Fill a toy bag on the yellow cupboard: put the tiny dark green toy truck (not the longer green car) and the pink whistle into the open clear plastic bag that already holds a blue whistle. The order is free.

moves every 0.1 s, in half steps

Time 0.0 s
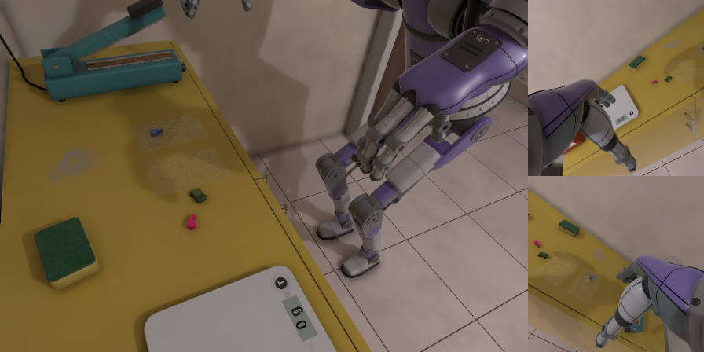C546 R482565425500600499409500459096t515488623i521606624m504606625r487607622e500543506 L545564325500600500591500542096t515512623i521394624m504394625r487393622e625563328

hold
R500506500 L500506500e498510499
R498518499e495524496 L500518500e492524500
R498532499e491542493 L498532499e492538498
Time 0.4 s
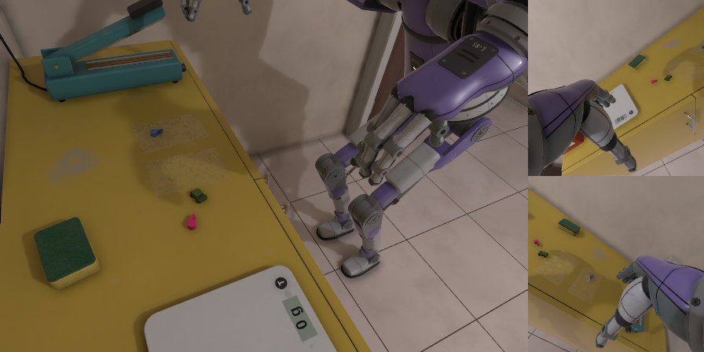C546 R482567425500600499409499459096t515488623i521606624m504606625r487607622e500546506 L545566325500600500591500542096t515512623i521394624m504394625r487393622e624565328

R498546499501500498500e489554493 L496546499501500498500e492548498
R500556500e489560495 L498554499e499552498
R500548500e491552495 L500548500e499550498
R500546500e490550497 L501546498e499548498
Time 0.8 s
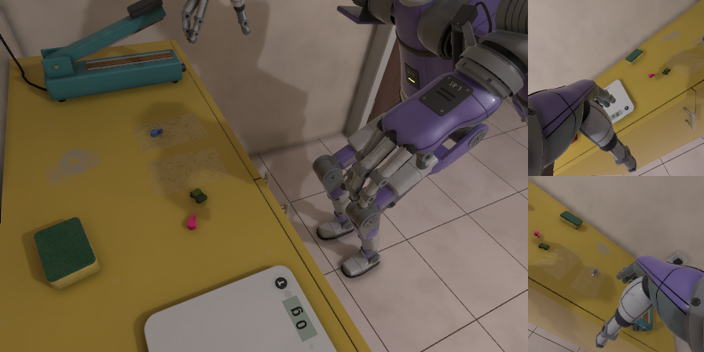C546 R482578425501600499409500459096t515488623i521606624m504606625r487607622e498557505 L544577325501600500591499542096t515512623i521394624m504394625r487393622e623575328

R500542500e491548495 L500544500e495548496
R498544499e489552495 L500544500e495548496
R498540499e489550495 L500540500e495548496
R500540500e489548495 L500540500e497546497
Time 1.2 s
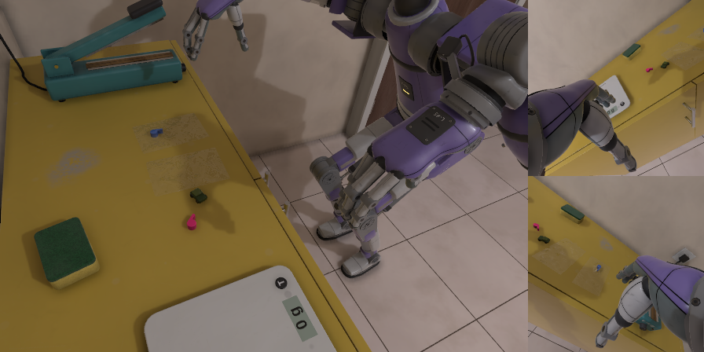C546 R482587425501600499409500459096t515488623i521606624m504606625r487607622e495568504 L544586325501600500591499542096t515512623i521394624m504394625r487393622e623585327

R502538501e491544495 L502538501e497542497
R502534501e489542495 L502532501e497540497
R502518501499500502500e490534491 L501520502499500502500e487536494
R502504501 L502504501
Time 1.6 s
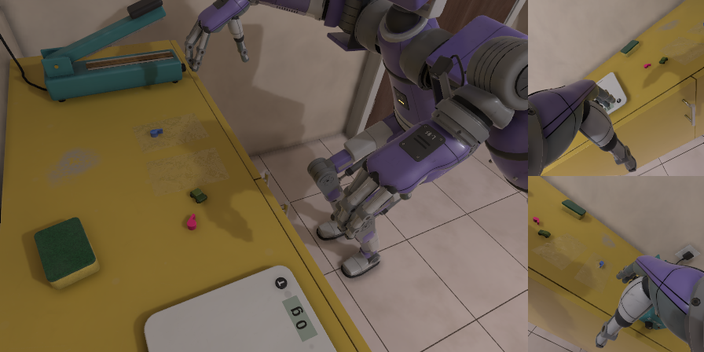C546 R482593425500600499409500459096t515488623i521606624m504606625r487607622e493576503 L544592325500600500591500542096t515512623i521394624m504394625r487393622e621593326

R502498501 L502498501
hold
hold
hold
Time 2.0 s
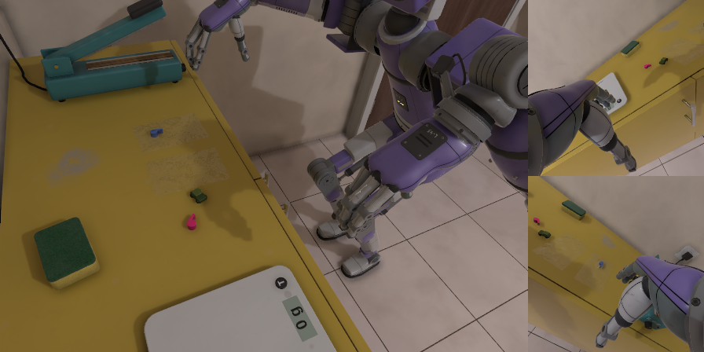C546 R482592425500600499409499459096t515488623i521606624m504606625r487607622e493577503 L545591325500600500591500542096t515512623i521394624m504394625r487393622e621594326

hold
Ri501500500r500495501
Rm501500500r500472499
Ri502500500m502500500r501440477
Rr502443452
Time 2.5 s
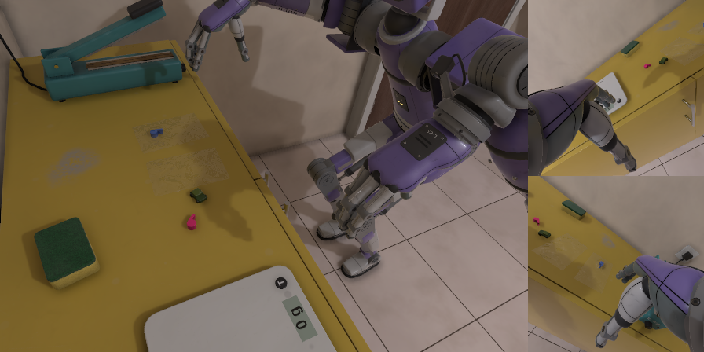C546 R482592425500600499409499459096t515488623i522605624m505606625r484571618e493577503 L545591325500600500591500542096t515512623i521394624m504394625r487393622e621594326

Rr506470452
Rr502494470
Rr500499489
Rr500500495
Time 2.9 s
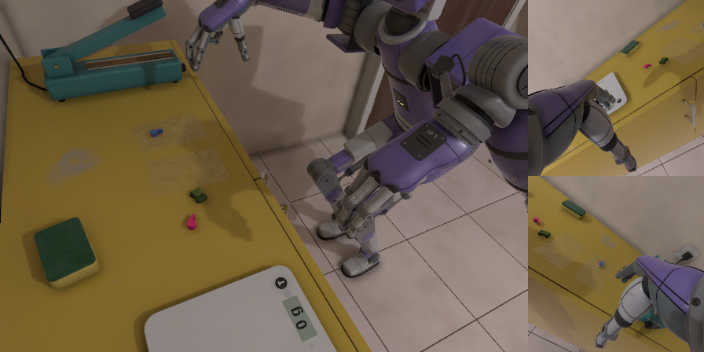C546 R482592425500600499409499459096t515488623i523606624m506606625r490540568e493577503 L545591325500600500591500542096t515512623i521394624m504394625r487393622e621594326

hold
Rr500500499 Li499500500m500513500r500505501
Li497500500m500539491r500528499
Li495500500m501556468r501560477
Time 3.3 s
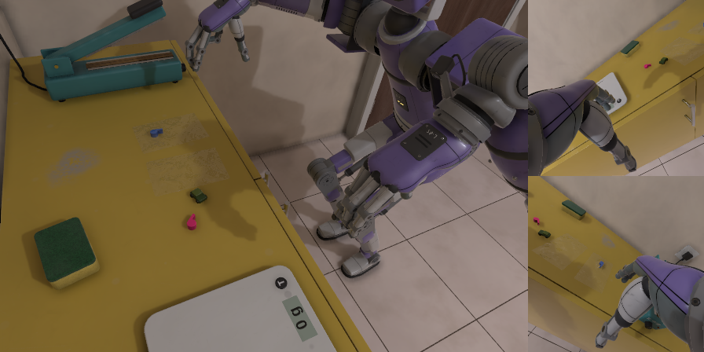C546 R482592425500600499409499459096t515488623i523606624m506606625r490540566e493577503 L545591325500600500591500542094t515512623i520394624m504412624r487404623e621594326

Li495500500m502545454r502557452
Lm502521461r505531449
Lr502506469
Lr500501492
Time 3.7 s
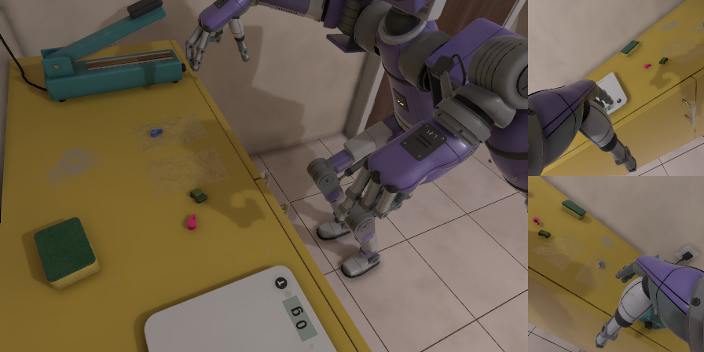C546 R482592425500600499409499459096t515488623i523606624m506606625r490540566e493577503 L545591325500600500591500542072t515512623i515395624m506456576r490460569e621594326

Lr500500497
R498500499500502500500t500503501i500494501m500497500 L498502499500502500500t500497501i500509502
R493504494500508500500t500509501i500488501m500491500e501488496 L493502502498508501500t500491502i500514502
R489506487500518500500t500512501i501487501m500488500e502474492 L486504506495516505500t500489501i500516501
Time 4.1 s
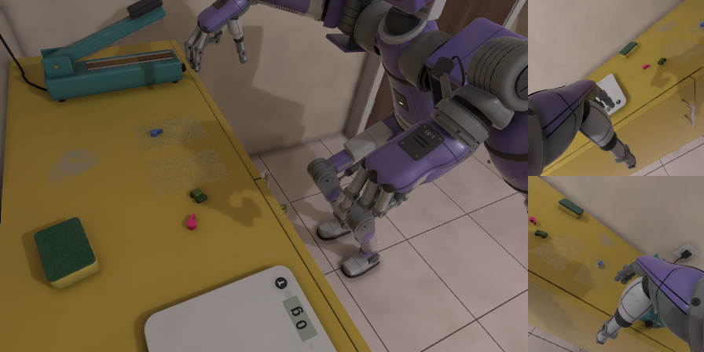C546 R481593424500600499407500463089t515494624i523596626m506600625r490540566e493576502 L544592326499600499592501538060t515506625i515406626m506457574r490460566e621594326

R481510478500528500500t500511500i501495500m500488500e503460480 L478506511493524509500t500488500i500512500
R476514475500534500500t500504500i500497500m500495500e504458470 L472508513491532510500t500490500i500511500
R472514474502540501500t500502500e506454462 L467508514491536512500t500489500i500512500
R473514472500540500500t500501500m501499500e507458452 L467506514488536513500t500488500i500511500
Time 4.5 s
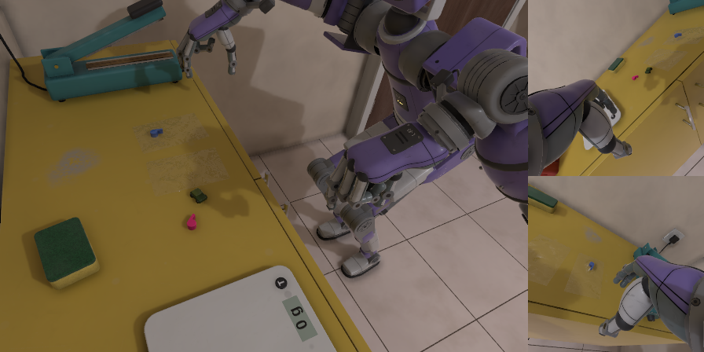C546 R476596419500600500401500487075t515501624i524591626m506592625r490540566e494567496 L537593328491599493598510516038t515492625i515422626m506457574r490460566e620597326

R474514472499538502500e504478449 L472508513491534512500t500490500i500505500
R473514472499540502500t500501500e503488445 L469508514491536512500t500490500i500503500
R474516474502540501500m500499500e507482444 L470510512491536512500t500498500i501506499
R474514472502538501500e512478443 L470508512488536513500t501487498i502517497m500500497r500500497
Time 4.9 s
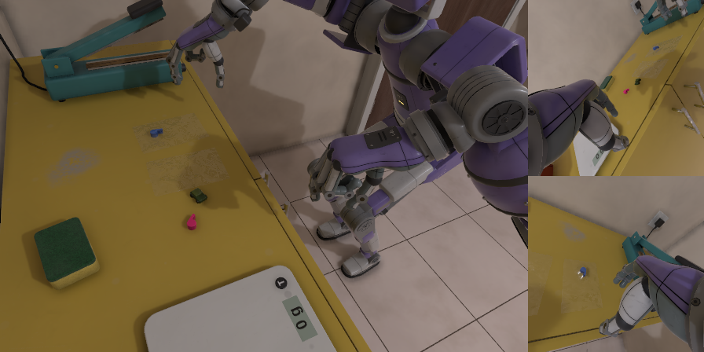C546 R471599413500600500401500516074t515502624i523591626m507591625r490540566e495563485 L531595331480597489598519489024t515482625i516429625m506457574r490460566e619601327

R474514472499538502500 L470508512488534513500t500498500i500499500m499500500r500501500
R473514472499538502500e513492439 L468508512491534512500t500493499i500502500m499500500r500501500
R472514474500538500500e517488438 L470508512491536510500t499503500i499491501m500500502r500500502
R474512472499540502500 L470508512491536512500r500499501
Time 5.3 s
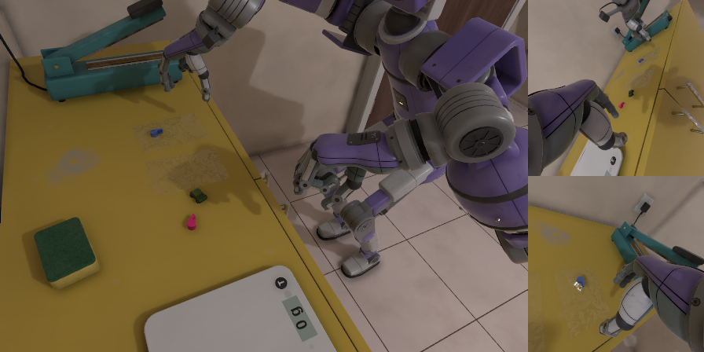C546 R465602407500600500410500543074t515502624i523591626m507591625r490540566e498560472 L524596333469594489589525463019t515477624i516430625m506457574r490460566e614606327

R474514472499540502500 L470510512491536512500
R473516472501538502500 L468510512489534511500
R471516471502538501500 L468508512488536513500
R473518472500536500500 L470508512490536514500
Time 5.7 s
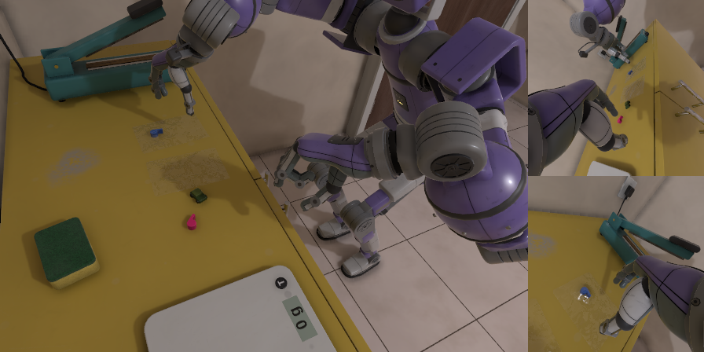C546 R459605401500600501426500567074t515502624i523591626m507591625r490540566e503563456 L516598336458590491574528439023t515479624i515427625m506457575r490460566e607610329

R468526473499526502500 L470508512491536512500
R465534476499514502500 L468508512489534511500
R467532483499506502500 L468510512489534511500
R477526487 L470508510489534511500
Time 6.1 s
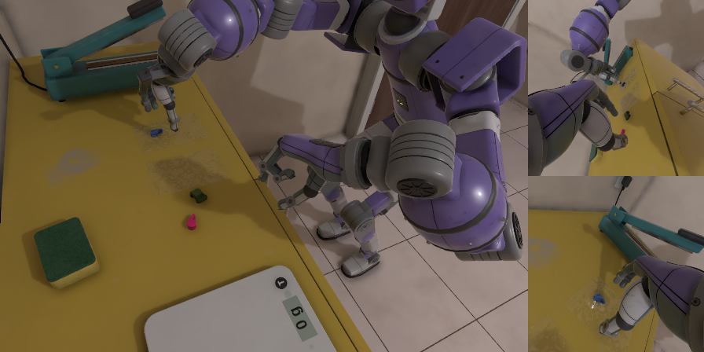C546 R453611397500600501433500574074t515502624i523591626m507591625r490540566e511570441 L509600338449586496554528420023t515480624i515427625m506457575r490460566e599612330

R487514494 L470508510489536511500
L468508510491536512500
L468510512491536512500
L468510512489536511500
